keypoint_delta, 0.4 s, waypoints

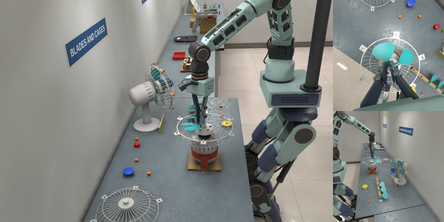R 96 637 1141, 0 100 0, -72 -1 69, 11. Base. Camera 863, -3 46 89, 100 6 0

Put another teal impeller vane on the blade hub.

R499517499493499511509499496
